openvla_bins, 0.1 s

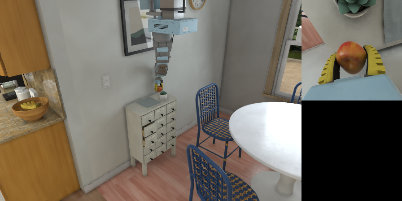R 95 -123 2490, 4 90 44, -79 29 -53, 67. Base. Camera 1857, -4 -90 -43

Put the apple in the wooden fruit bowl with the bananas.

125 113 118 128 128 128 159 128 128 128
